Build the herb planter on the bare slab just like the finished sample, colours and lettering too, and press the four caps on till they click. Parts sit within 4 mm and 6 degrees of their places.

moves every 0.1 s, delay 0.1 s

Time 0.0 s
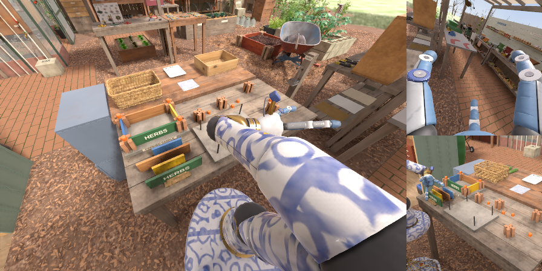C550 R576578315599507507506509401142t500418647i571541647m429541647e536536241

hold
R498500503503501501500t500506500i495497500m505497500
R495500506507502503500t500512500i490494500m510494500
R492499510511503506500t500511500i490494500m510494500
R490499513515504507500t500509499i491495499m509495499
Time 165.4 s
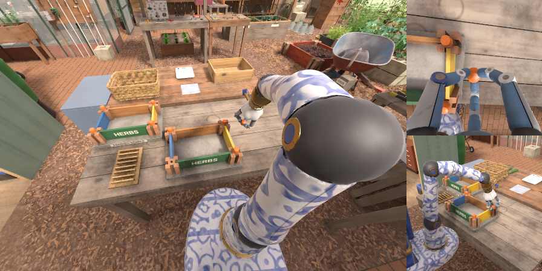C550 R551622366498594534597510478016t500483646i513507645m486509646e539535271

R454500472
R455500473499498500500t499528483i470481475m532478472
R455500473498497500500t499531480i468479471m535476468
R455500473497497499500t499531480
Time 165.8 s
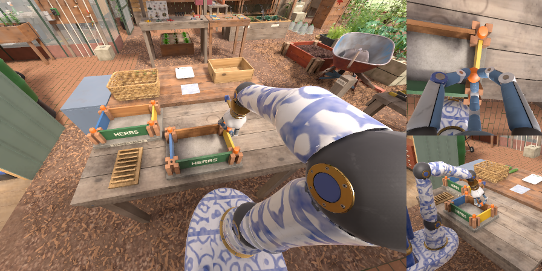C550 R530621355498594534598509482017t500483646i513507645m485509646e540534258

R454499473496498499500t499531480
R454499474496498499500t499531480i467480471
R455500474495498500500
R455501474494498500500
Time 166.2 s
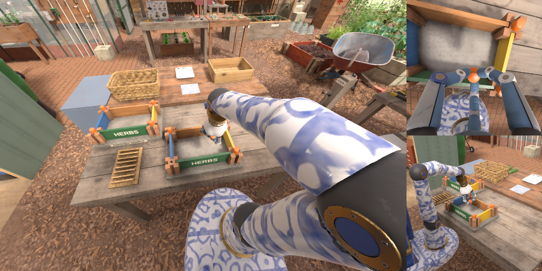C550 R511621343499596530599506485016t500483646i513507645m485509646e540535252

R454503474493497499500
R454504474493497499500
R454506474493498500500
R455508475493498500500
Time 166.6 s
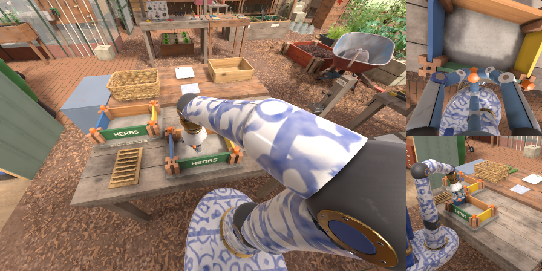C550 R491623331500598521599503487016t500483646i513507645m485509646e538534255

R456510476492497500500
R458511477492497500500
R467510481493498500500
R476507487495499500500
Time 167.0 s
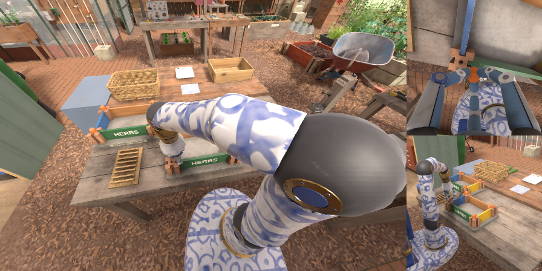C550 R473627320500599511600501491016t500483646i513507645m485509646e532534264

R487504493t499529482i470481475m533477471
Rt499523487i476484482m527480479
Rt499523488i477485483m526481480
Rt499523488
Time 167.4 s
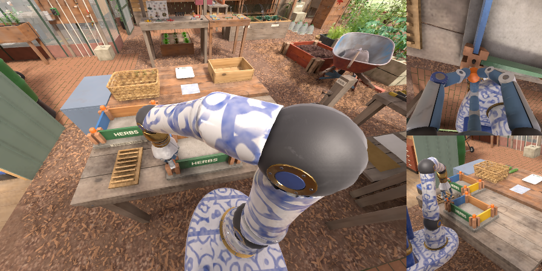C550 R468629318500600507600500491017t500483646i513507645m485509646e529535268

Rt499523487
hold
hold
R501499501
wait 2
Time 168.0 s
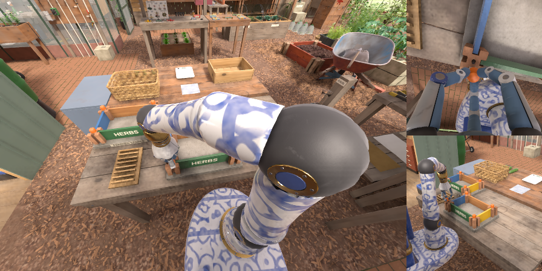C550 R468629318500600507600501491017t500483646i513507645m485509646e529535268

hold
R497503506
R494507511
R494508510
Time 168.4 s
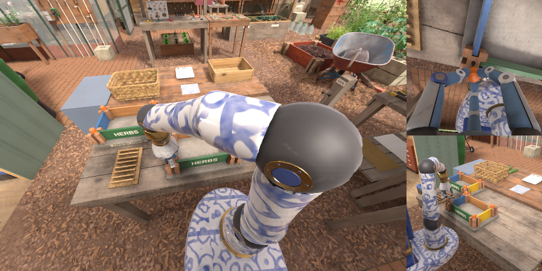C550 R467630320500600507600501491017t500483646i513507645m485509646e528535269

R497508505
R500508501
R500507500
R500504500
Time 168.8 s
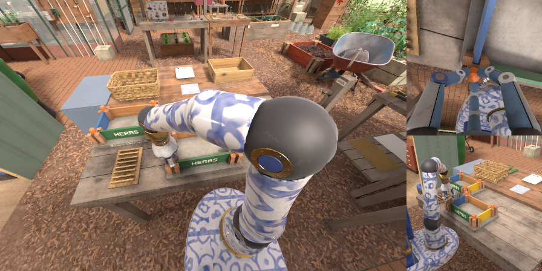C550 R466633321500600507600500491017t500483646i513507645m485509646e526536272

Rt499524487i478485484
hold
hold
R500504500t499524486
R500508500
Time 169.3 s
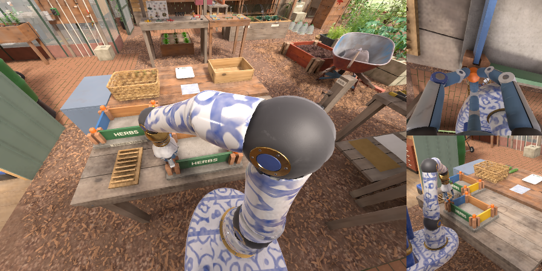C550 R466634321500600507600501491017t500483646i514507645m485509646e526536273

R500510500
R500513500t499527484i474483480m530479475
R500515500t500528483i468483474m534480473
R500517500t500531480i465481470m536478468
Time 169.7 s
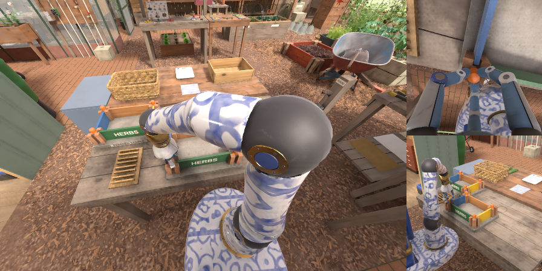C550 R466635322499600508600501491017t500484646i514507645m485509646e525536274

R501517500i465481471m536478469
Rt500530481
Rm535477470
hold
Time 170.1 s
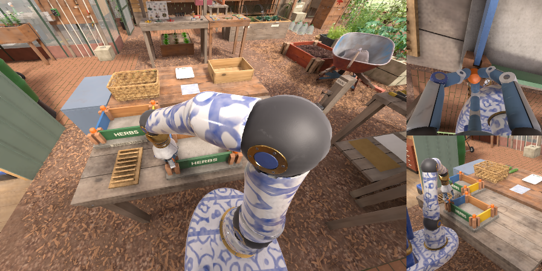C550 R465636322499600508600502491017t500484645i514508645m486511645e525536274

R501515500t500527483i467482474m533478473
R501510500t500522488i473485482m527482481
R501504500t500516492i480489488m521485487
R501501500t500511496i486493494m514489493
R501500500t500509497i490494496m511491495
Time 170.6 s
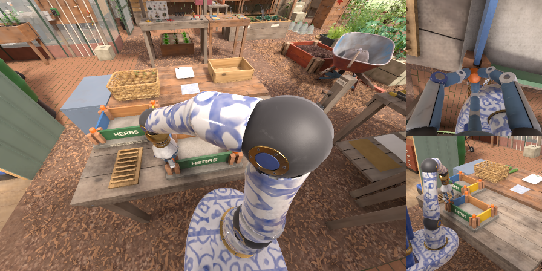C550 R466635322500600507600501491017t500484645i514508645m486510646e525536273

R501500500t500507498i492496497m509493496
R501500500t500506497i494497497m508494496
R500498500t500506498i495497498m507495497
R500497500t500505498i496498498m506496497
R500495500t500504499i497499499m505497498
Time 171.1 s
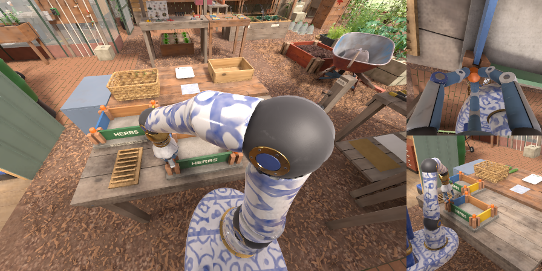C550 R466634321500600507600501491019t500482647i515508646m485510647e526536273

R500494500
R501495500m504497498
Ri498498499
hold
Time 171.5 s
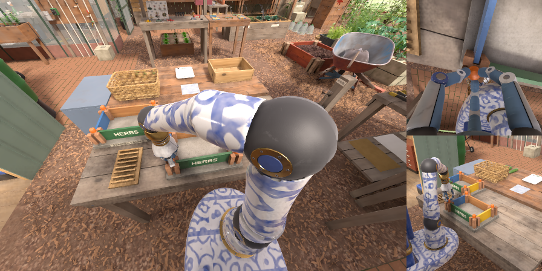C550 R466633321500600507600501491018t500483647i514508646m485510647e526536272

Ri500499500
R500499500t500502499m502499499
R502489499501500502500t500501500m501500500
R504476497503500505500t500499500i500501500m499500500
R508467493506500509500t500494500i504503500m495502500
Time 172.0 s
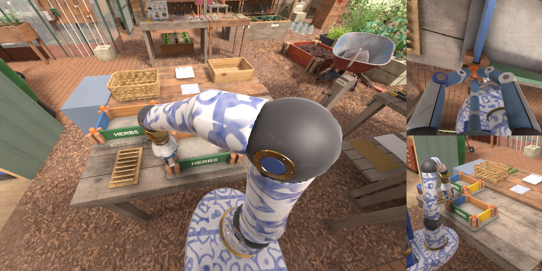C550 R466631321499600508600502491015t500484646i514507646m487509646e527535270

R509462491507499512500t500489500i509506500m490505500
R510461490508499513500t500485500i514508501m487507501
R510464492508499513500t500483500i516510501m484509501
R508471494506500510500t500483500i516510501m484509501
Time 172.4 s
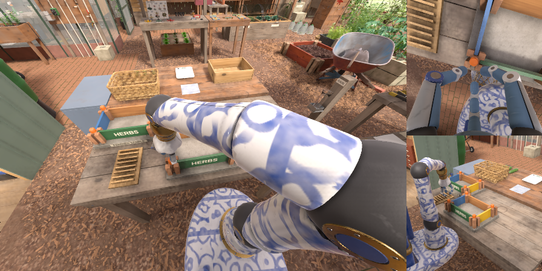C550 R469615318483597518598519493034t500474647i521512646m478513646e538534253

R506479495504500507500m489506500
R503489498502500504500
hold
hold
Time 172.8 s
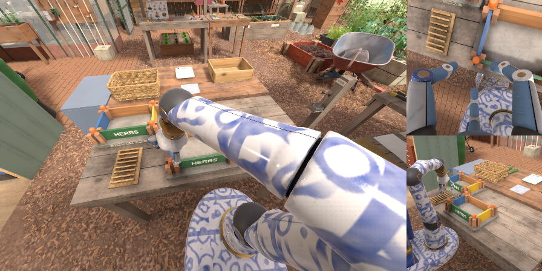C550 R472605317472593525595531495068t500457647i536521647m464521647e545537242

hold
hold
hold
hold
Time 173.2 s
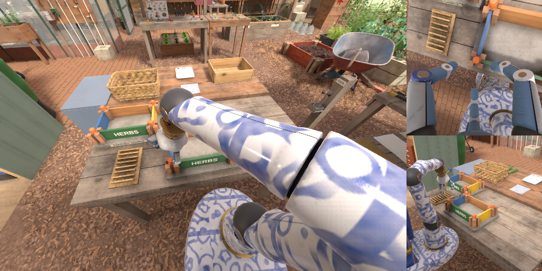C550 R472605317472593525595531495069t500457647i537522647m463522647e545537242

hold
hold
hold
hold
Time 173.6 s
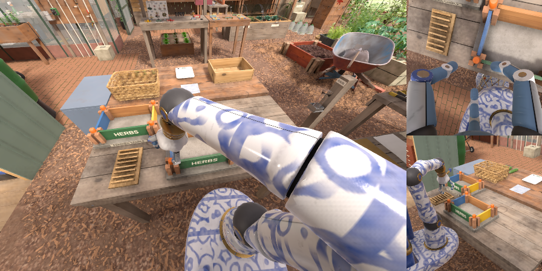C550 R472605317472593525595530495069t500457647i537522647m463522647e545537242

hold
